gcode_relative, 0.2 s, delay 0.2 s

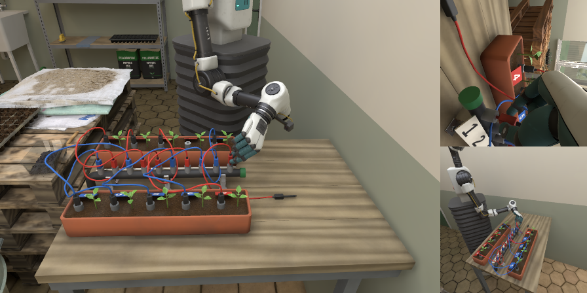R 364 -407 101, -53 -51 -68, 70 -71 -1, 4, tips 18 33 124, 17 60 126, 7 46 62, -10 43 55, -22 41 51. Base. Camera 794 -971 586, -55 64 -53, 76 65 1

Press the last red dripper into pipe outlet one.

G91 G1 X-1.2 Y-3.0 Z4.0 A8.3 B-8.4 C1.2 S6.8
M100 (thumb) -2.2 -0.7 0.0
M100 (middle) 0.0 -1.1 5.0
M100 (ring) 0.4 -3.6 2.7
M100 (little) -0.4 -0.9 0.7
